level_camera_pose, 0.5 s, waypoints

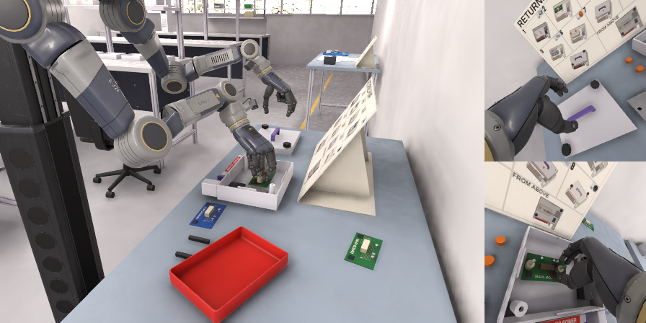R 54 405 810, 4 100 -3, 77 -5 -63, 24, tips 15 28 125, 24 67 126, 7 67 126, -10 40 66, -22 39 59. L 132 320 1143, 0 100 0, -95 0 32, 66, tips 15 -6 124, 24 -88 126, 7 -87 125, -10 -40 66, -21 -39 59. Base. Camera 447, 0 42 91, 100 -1 0
R514601452504600497577495437024t500500500i500500500m500500500r500500500l500500500 L533580536500600500405500532066t500500500i500500500m500500500r500500500l500500500 B500500500

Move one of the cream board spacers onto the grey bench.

R514604452504600497577495437000t501509499i499492499m500492499r500500499 L533580536500600500405500532067
